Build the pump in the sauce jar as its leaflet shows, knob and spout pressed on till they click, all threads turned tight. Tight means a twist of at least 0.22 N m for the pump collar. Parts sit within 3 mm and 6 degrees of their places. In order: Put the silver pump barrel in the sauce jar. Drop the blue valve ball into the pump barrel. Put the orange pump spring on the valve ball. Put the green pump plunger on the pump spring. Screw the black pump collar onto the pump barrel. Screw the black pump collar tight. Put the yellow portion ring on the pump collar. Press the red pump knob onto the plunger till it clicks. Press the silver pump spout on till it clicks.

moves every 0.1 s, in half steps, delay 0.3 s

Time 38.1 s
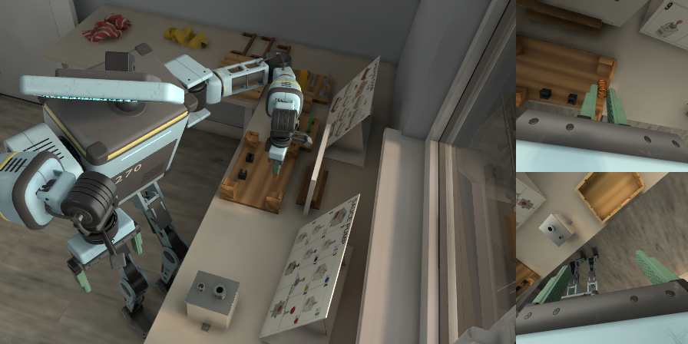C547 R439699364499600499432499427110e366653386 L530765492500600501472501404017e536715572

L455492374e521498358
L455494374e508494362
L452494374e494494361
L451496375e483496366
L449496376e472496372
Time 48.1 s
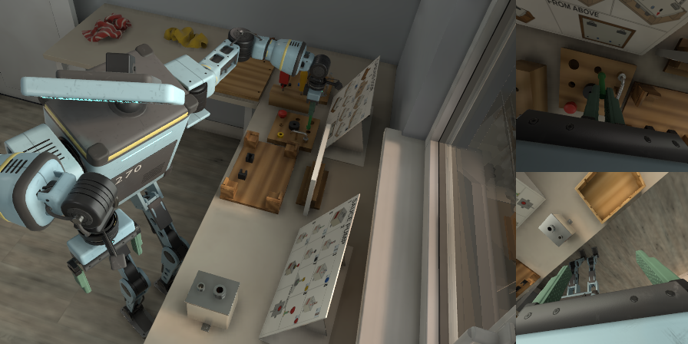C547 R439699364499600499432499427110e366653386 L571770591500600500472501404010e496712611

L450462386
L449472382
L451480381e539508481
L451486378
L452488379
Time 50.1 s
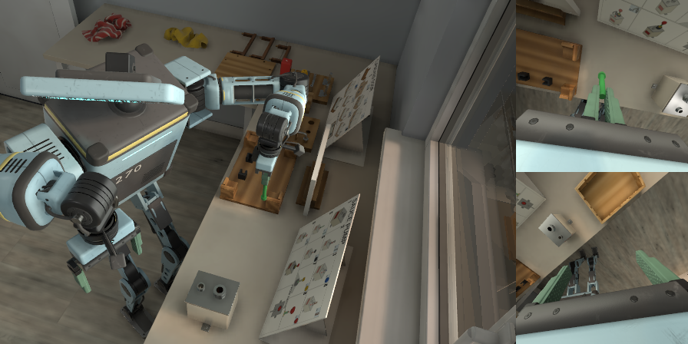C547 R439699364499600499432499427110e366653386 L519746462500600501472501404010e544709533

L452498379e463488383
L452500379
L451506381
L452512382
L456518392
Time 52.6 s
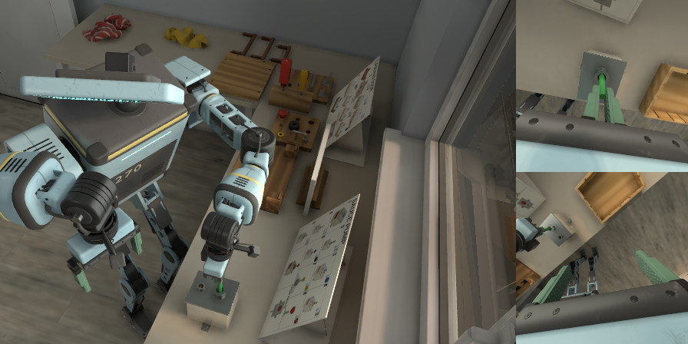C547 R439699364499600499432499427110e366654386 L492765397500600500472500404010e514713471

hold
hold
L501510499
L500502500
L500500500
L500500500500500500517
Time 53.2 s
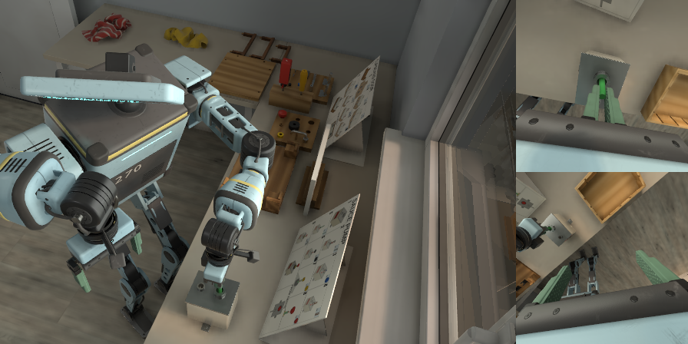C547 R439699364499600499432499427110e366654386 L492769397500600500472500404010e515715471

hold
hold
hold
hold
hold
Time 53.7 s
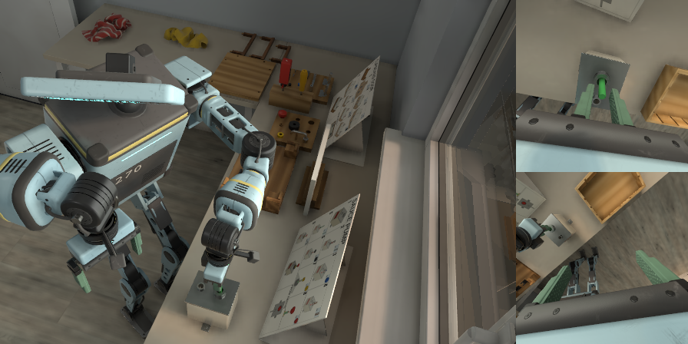C547 R439699364499600499432499427110e366654386 L492769397500600500472500404027e515715471

L500476500
L503450503e502468506
L508422515e511452512
L515408532e523450525
L524428551e539466541
L535460570e555482559
L544494592e569502581
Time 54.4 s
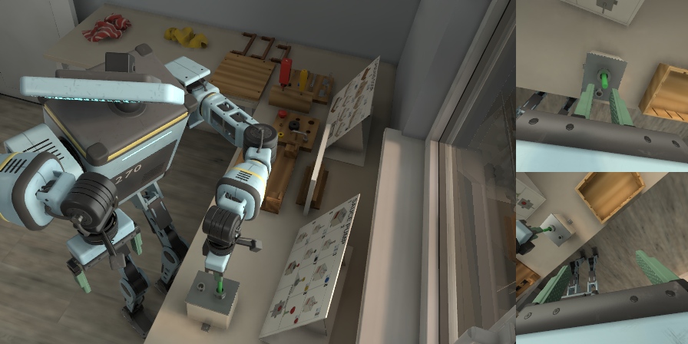C547 R439699364499600499432499427110e366654386 L494751402500600500472500404027e517706474

L550510608e573512598
L551520615e567518606
L551522618e558518614
L551522621e549516622
L549524622501500501536
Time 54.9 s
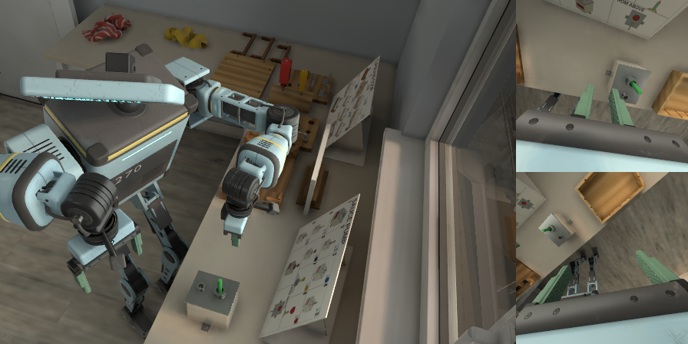C547 R439699364499600499432499427110e366654386 L506750426500600499472500404027e535706497

L548524621
L546522622
L545522620
L544522622e490508634
L544520622
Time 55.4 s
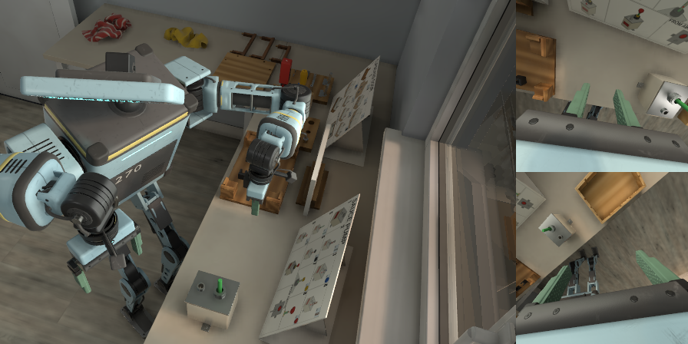C547 R439699364499600499432499427110e366654386 L519756460500600499472499404056e545711533

L542520623
L541522624
L539522623
L539520623501500499500
L538520624
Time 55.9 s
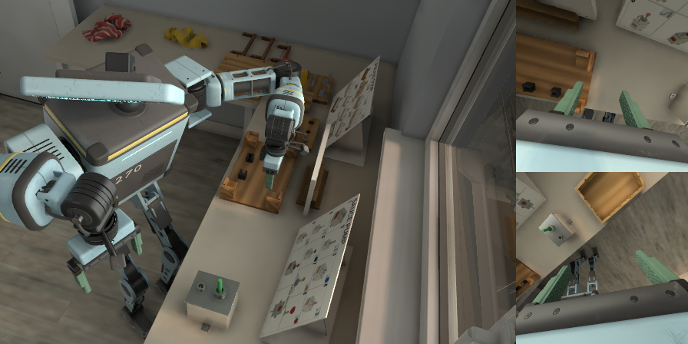C547 R439699364499600499432499427110e366654386 L532762497500600499472499404063e537714571

L536520623
L535520624
L535520624e411496571
L535522624e414500557
L532524624e419496548
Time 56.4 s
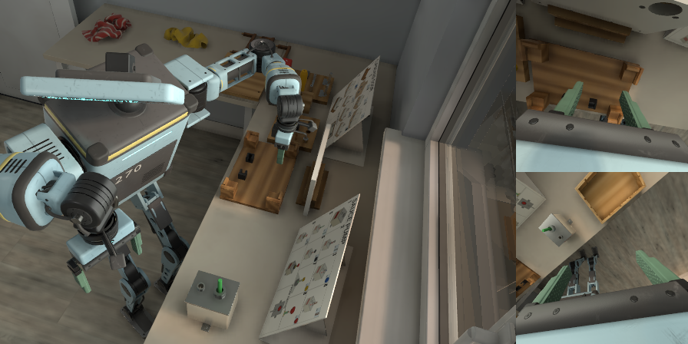C547 R439699364499600499432499427110e366654386 L543768532500600500472500404063e514712600

L531524622e427494538
L531526622e439494527
L529532624e451498520
L529532624e459498515
L528534622e471500510
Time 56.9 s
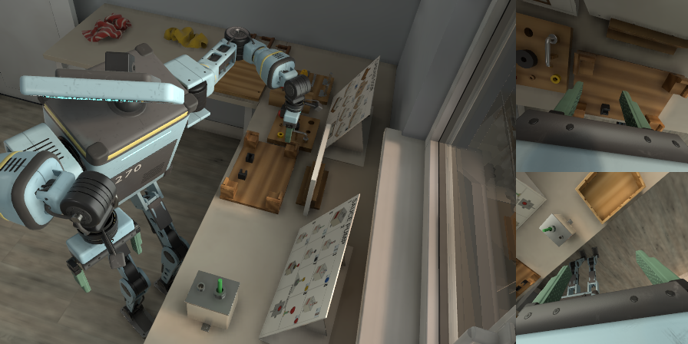C547 R439699364499600499432499427110e366654386 L551774563500600500472500404063e492712613

L526536613e481504506
L522536601
L518538580
L515536562
L510530539
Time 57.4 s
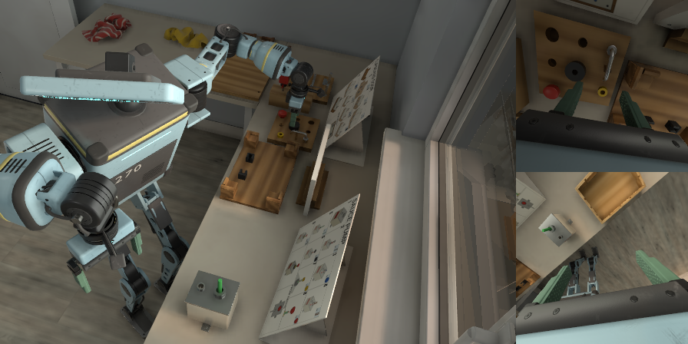C547 R439699364499600499432499427110e366654386 L558784595500600500472500404063e485712615

L506522519
L502512506
hold
hold
L500514500500504500500
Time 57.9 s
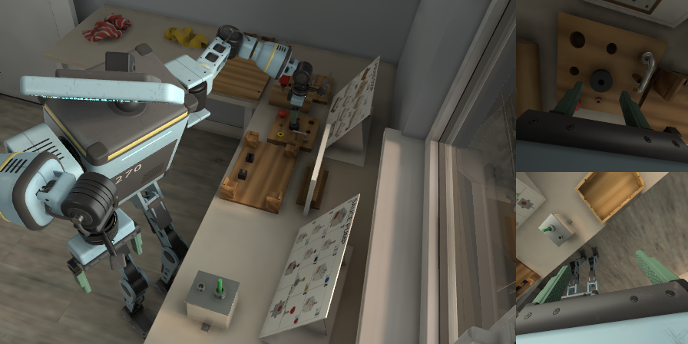C547 R439699364499600499432499427110e366654386 L560791605500600500472500404063e487713615

L500532503500508500500
L501540501500510500500e506514498
L501542499499510499500
L500534500
L500522500
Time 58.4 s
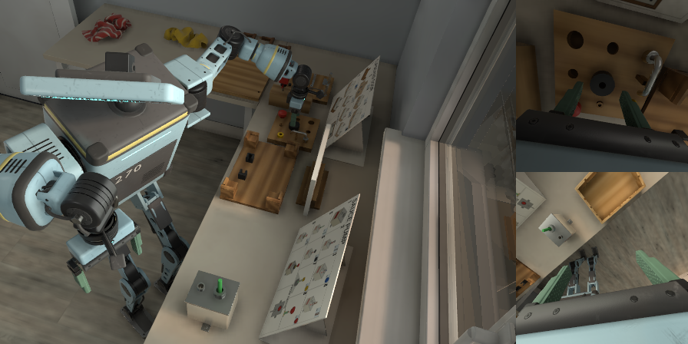C547 R439699364499600499432499427110e366653386 L560798605500600500466500406063e488714614

hold
hold
L500500500500500500460
L499500501501500501460
L500500500501500501460
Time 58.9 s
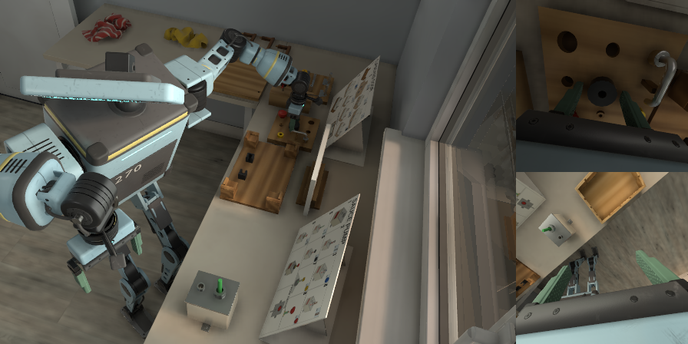C547 R439699364499600499432499427110e366653386 L560802605500600500465500406063e490716614

L500500500500500500490
L500500500500500500490
L500500500500500500490
hold
hold
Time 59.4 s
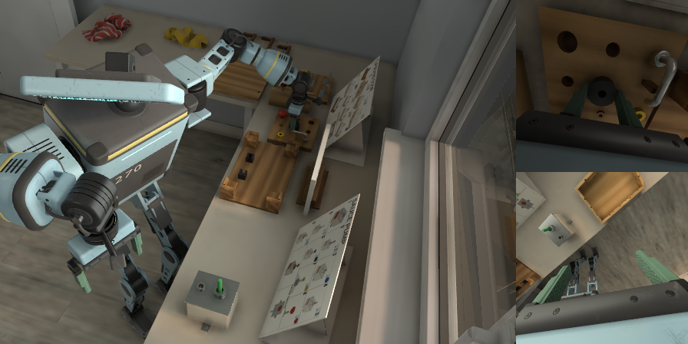C547 R439699364499600499432499427110e366653386 L560802605500600500465500406046e490716614

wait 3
L499476496
L497450487
L491430460500496500500
L484418431500492500500e477486507
L480422408500490500500e487492503
L477434392499490501500e500492500
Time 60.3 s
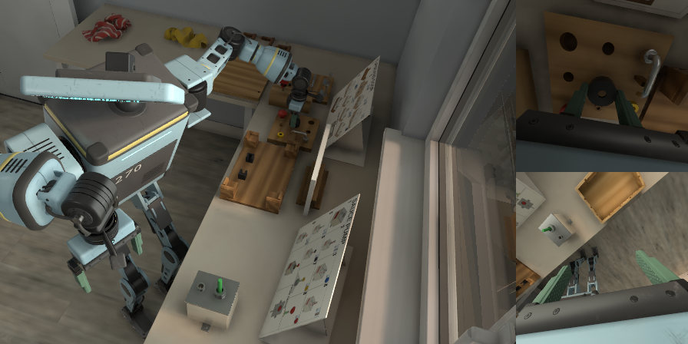C547 R439699364499600499432499427110e366653386 L559792601500600500466500406046e487713615

L475446381499488501500e519494494
L473456377499486501500e529498490
L471468374499486501500e546502483
L470474372499484501500e557506477
L470478372500484500500e567504470
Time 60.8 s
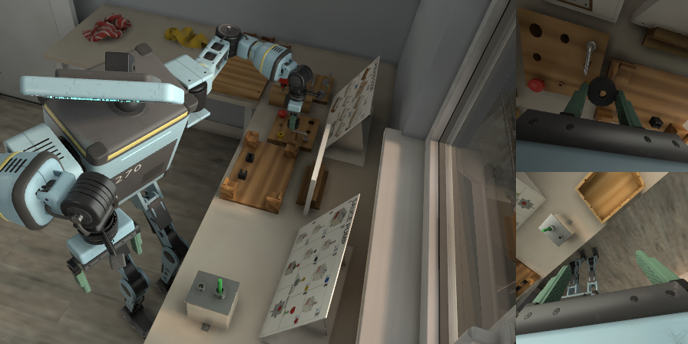C547 R439699364499600499432499427110e366654386 L552774568500600500478500402046e489711614

L467482372500484503500e579508459
L468480371499482501500e584506453
L465484373499480501500
L465482373500480500500
L465482373500482500500
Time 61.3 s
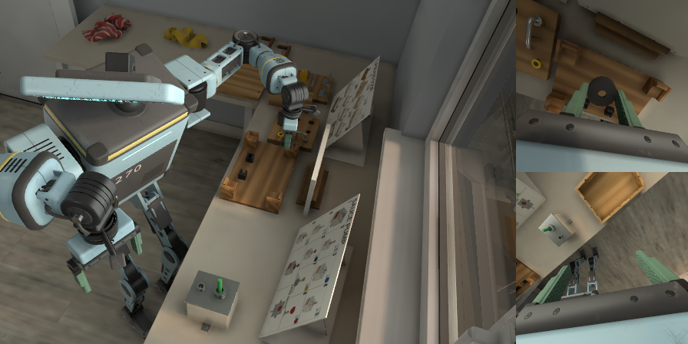C547 R439699364499600499432499427110e366654386 L543768532500600500494500400046e508713605

L462482373499480501500
L462482376499480501500e579500390
L462482376499480499500e570494377
L461480374499480499500e560494369
L458482374499480501500e547496360
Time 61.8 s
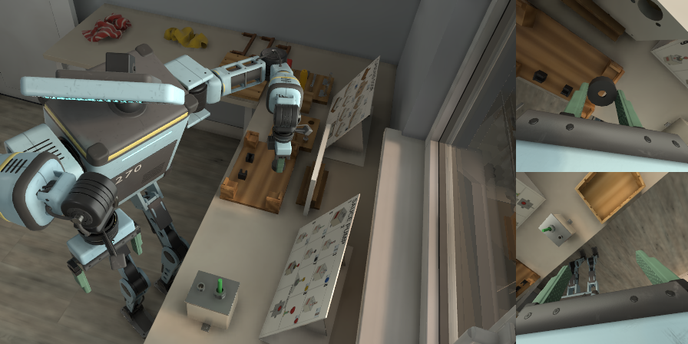C547 R439699364499600499432499427110e366653386 L533763498500600500513500401046e533714578

L457480376499482501500e532492362
L454480375499482501500e518488361
L454484378500482500500e506488361
L454484375499482499500e494490366
L452486377499482499500e481486370
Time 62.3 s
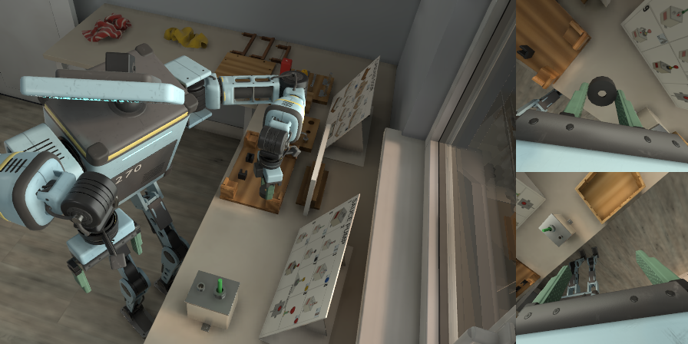C547 R439699364499600499432499427110e366653386 L522759466499600500529501404046e545712540

L449488376497484500500
L451490378497484500500
L449494376500486500500
L448496378500486500500
L449502385497486500500e432492400
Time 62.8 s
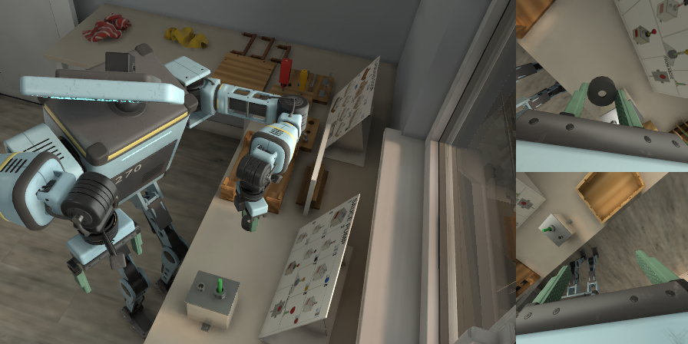C547 R439699364499600499432499427110e366653386 L507755429500600501546501411046e538709503

L453506395497488500500
L461514414497490500500
L471520435497492500500
L484524461
L493524483
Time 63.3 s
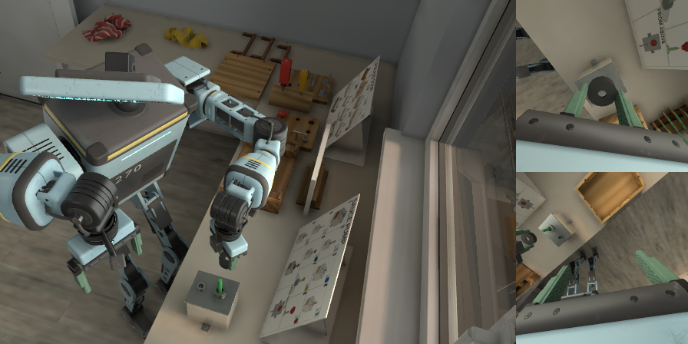C547 R439699364499600499432499427110e366653386 L494756403500600501555501416046e519708475

L500514494
L503504500500500500500
hold
hold
L500506500
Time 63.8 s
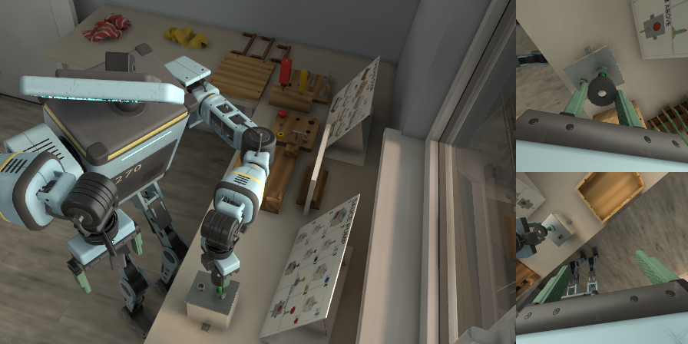C547 R439699364499600499432499427110e366653386 L492760397500600500557500418046e514711471

L499512499
L499518499
L500520500
L500520500
L501520499
L500532500
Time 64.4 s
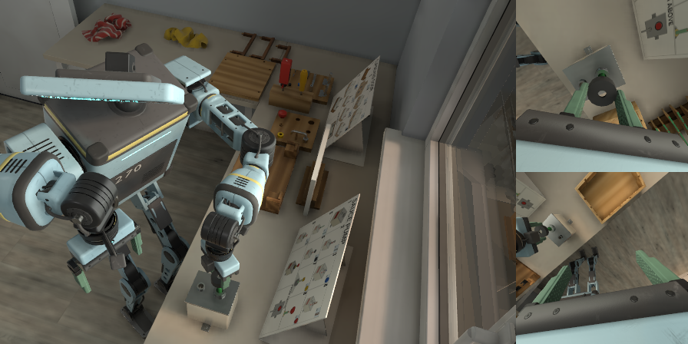C547 R439699364499600499432499427110e366653386 L492763397500600500556500417046e514713471

L501546501e501518501
L501546501
L500538500
L500528500
L500514500
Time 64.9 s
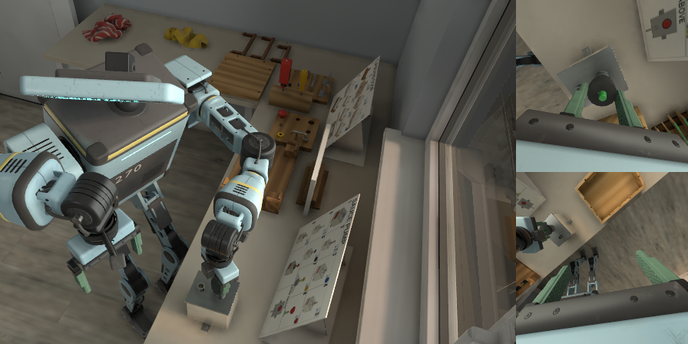C547 R439699364499600499432499427110e366653386 L492772397500600500556500417046e514717471

L500506500
hold
hold
L500500500500528500500
L500500500500560500500
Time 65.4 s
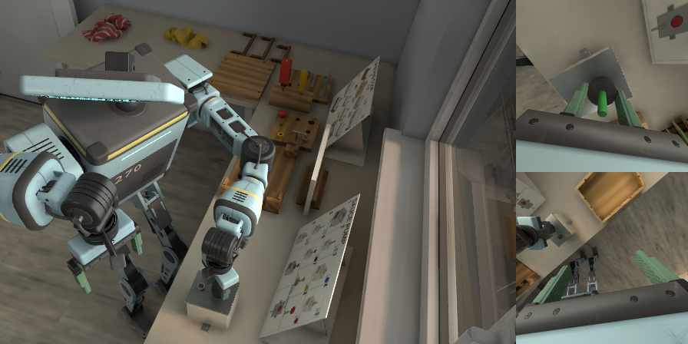C547 R439699364499600499432499427110e366653386 L492777397500600500556500417046e514719471

L500500500500584500500e501496499
L500500500500600500500
L500500500500608500500
L500500500500608500500e499496499
L499500499500608500500
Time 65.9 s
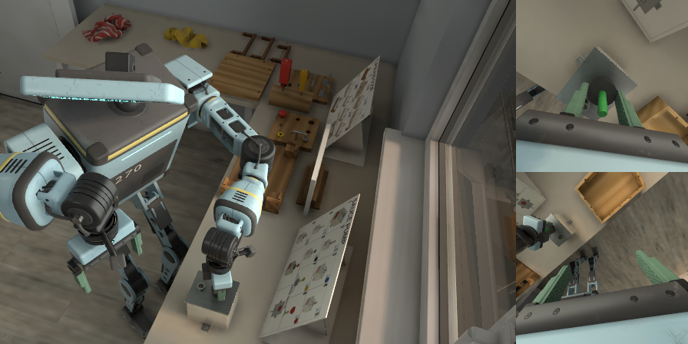C547 R439699364499600499432499427110e366654386 L492778397500600500500500400046e514719471

L500500497499608499500
L500500497499608499500e500496500
L500500497500608500500
L500500497500608500500
L499500499499608499500e500496500
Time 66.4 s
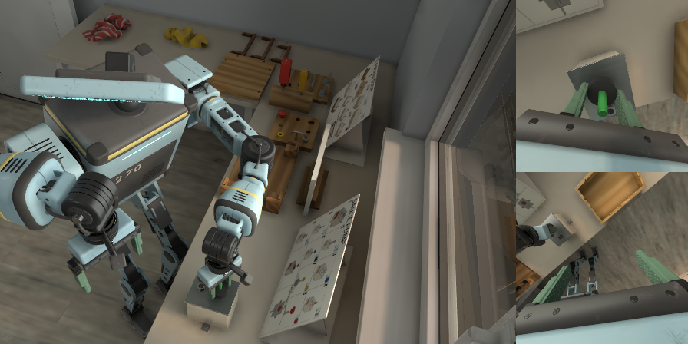C547 R439699364499600499432499427110e366654386 L492778398500600500409500458046e514719471

L499500499499608499500
L497500497499608499500
L497500497499610499500e499498499
L497500497499610499500
L497500497499608499500
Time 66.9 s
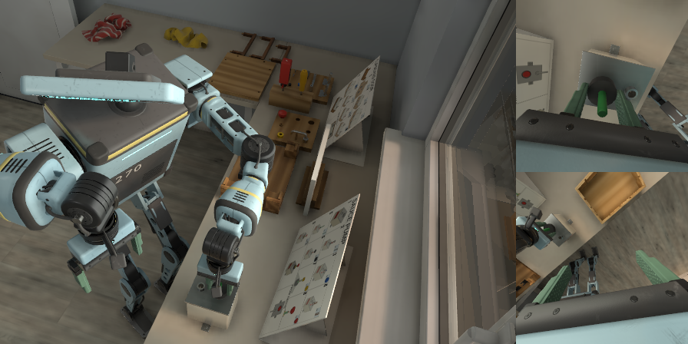C547 R439699364499600499432499427110e366653386 L492778398500600500412500547046e514719471

L497500497499608499500e500496500
L497500497497608500500
L496500498499608501500
L496500498499608501500e500498500
L497500500499610501500
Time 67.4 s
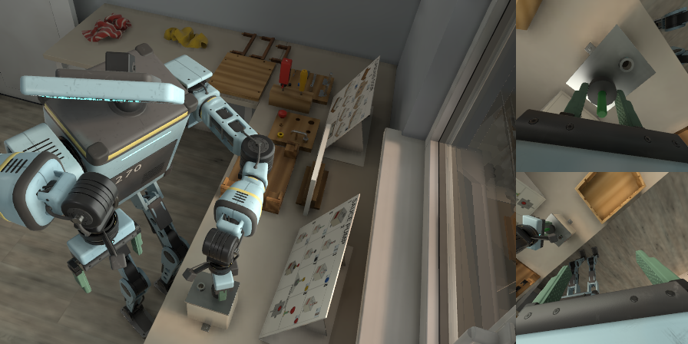C547 R439699364499600499432499427110e366653386 L492778397500600501495499600046e514718471

L497500500499610501500
L497500500499608501500e503498500
L497500500499608501500
L497500500499606501500
L497500500499586501500
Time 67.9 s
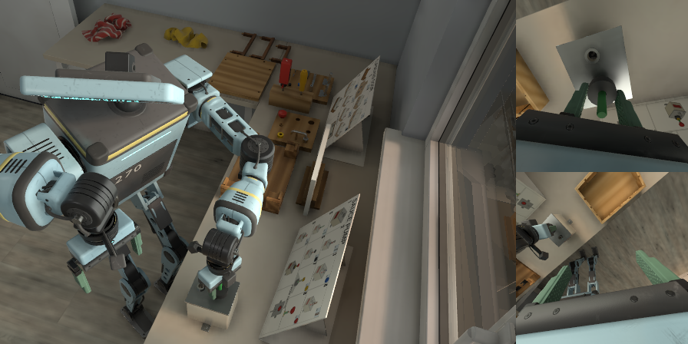C547 R439699364499600499432499427110e366654386 L492778397500600500588499547046e514718471

L497500500499562501500e501496501
L499500501500532500500
L499500501500510500500
hold
hold
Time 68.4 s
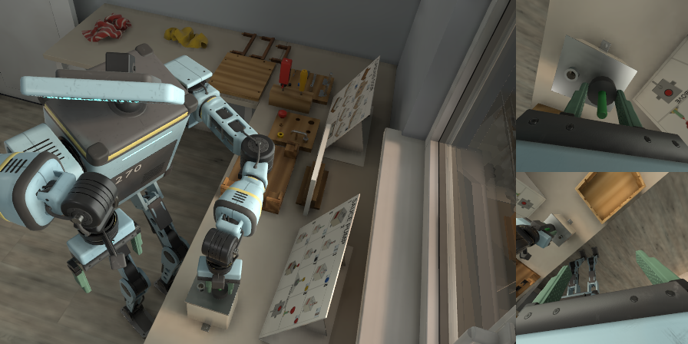C547 R439699364499600499432499427110e366653386 L492778397501600500599499489046e514717471

L499500501500500500510
hold
L500500500
hold
L501500499500494500500
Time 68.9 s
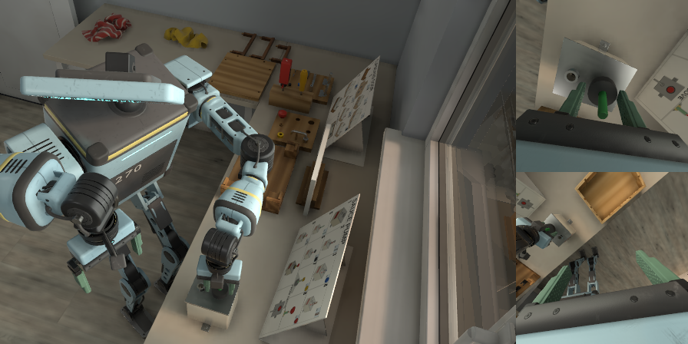C547 R439699364499600499432499427110e366654386 L492778397500600500599500488056e514717471

L500500500500470500500
L500500500500442500500
L500500500499416501500
L500500500499398501500e501498499
L500500500501392501500
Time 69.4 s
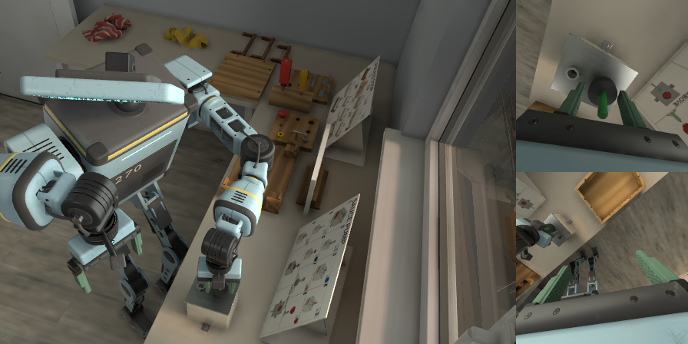C547 R439699364499600499432499427110e366654386 L492778397501600500599499512056e514718471

L500500500501392501500
L500500500500390500500e500498500
L500500500500390500500
L500500500500392500500
L500502500500392500500e500500500
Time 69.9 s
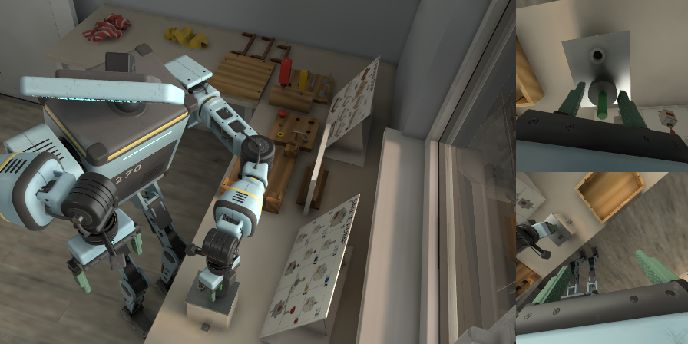C547 R439699364499600499432499427110e366654386 L492778397500600500543500590056e514718471

L500500500500390500500
L500498500501390501500
L500500500501390501500e500500503
L500500500500390500500
L500500500500390500500
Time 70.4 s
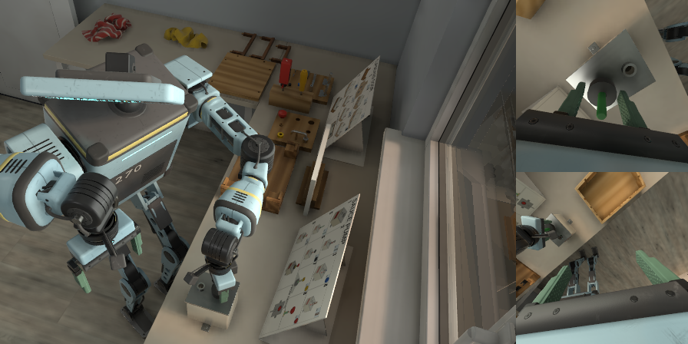C547 R439699364499600499432499427110e366654386 L492778397500600500443500582056e514719471

L500502500500390500500e500500500
L501500501500390500500
L500498500500390500500
L500500500500390500500e500500500
L500500500500392500500
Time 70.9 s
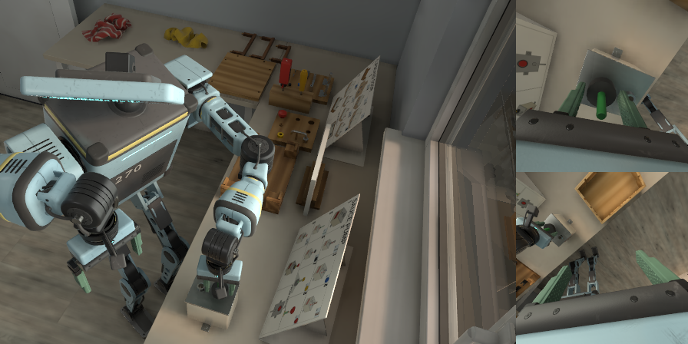C547 R439699364499600499432499427110e366654386 L492778397500600500402500481056e514719471

L500500500500392500500
L500500500499390501500e500500500
L500500500499390501500
L500500500501390501500
L500502500501390501500e500502500
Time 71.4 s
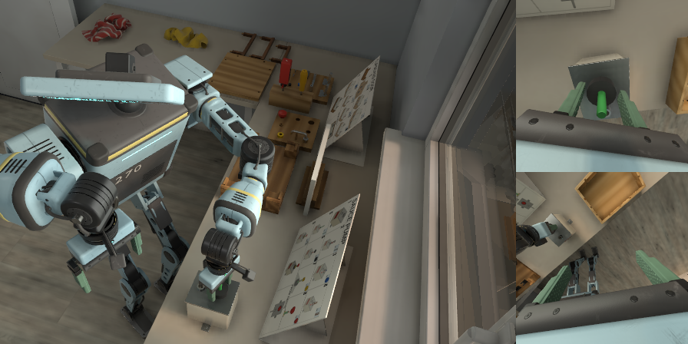C547 R439699364499600499432499427110e366654386 L492778397500600500457500410056e514719471

L500500500500394500500
L500500500500414500500
L500500500500438500500
L500500500500468500500
L500500500500490500500
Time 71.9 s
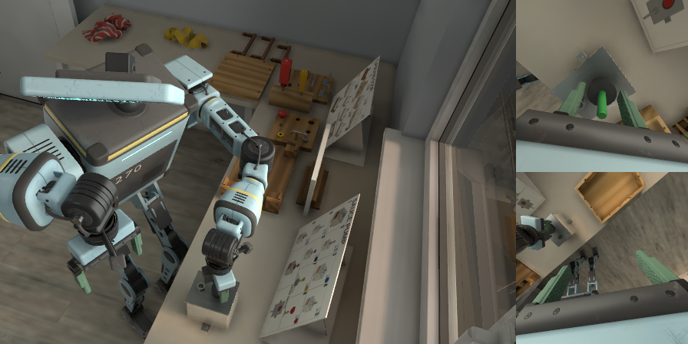C547 R439699364499600499432499427110e366654386 L492778397500600500551500414056e514720471

hold
hold
L500500500500500500484
hold
hold
hold
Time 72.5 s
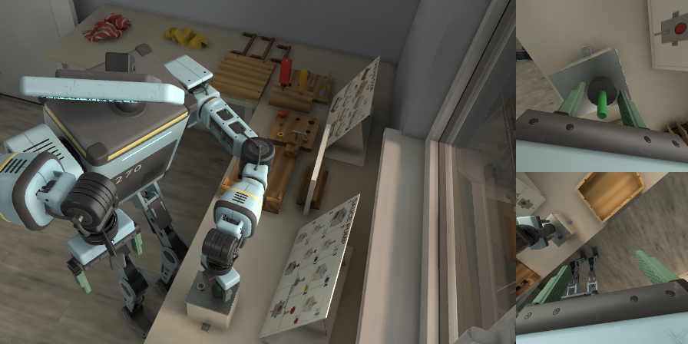C547 R439699364499600499432499427110e366654386 L492778397500600500563500422049e514720471

hold
L500500500500500500493
L500500500500506500500
L500500500500530500500e501492501
L500500500500558500500
L500500500499584499500
L500500500499600499500
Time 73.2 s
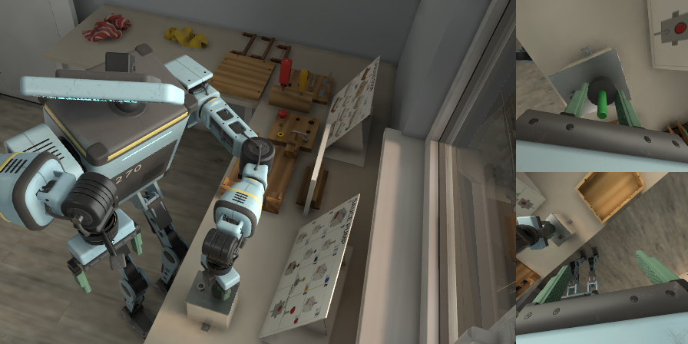C547 R439699364499600499432499427110e366654386 L492778397500600500559500419045e514720471

L500500500500608500500e500496500
L500500500500610500504
L500500500500610500500
L499500499500610500500e500496500
L499500499500610500500
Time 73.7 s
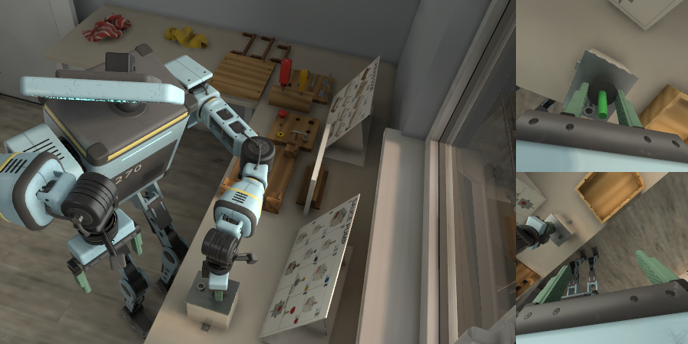C547 R439699364499600499432499427110e366654386 L492778397500600500476500403045e514719471

L499500499500610500500
L499500499500610500500e500496500
L499500499500610500500
L499500499500610500500
L499500499500610500500e500496503
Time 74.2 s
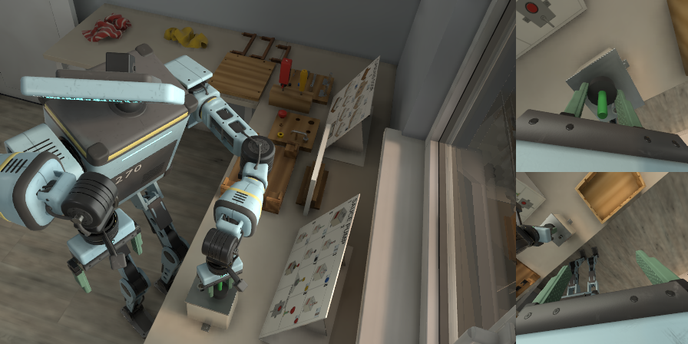C547 R439699364499600499432499427110e366654386 L492778398500600500404500472045e514719471

L497500497500610500500
L497500497500610500500
L497500500499610501500e501498499
L497500500499612501500
L499500499500612500500
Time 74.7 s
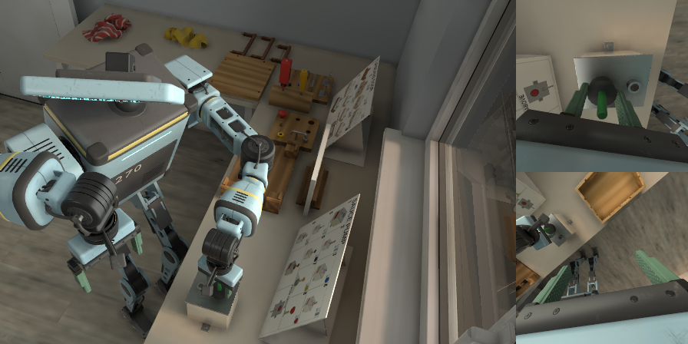C547 R439699364499600499432499427110e366654386 L492779397500600500428500569045e514719471

L499500499500610500500e499498499
L499500499500608500500
L499500499500610500500
L499500499500610500500e500496500
L499500499500610500500
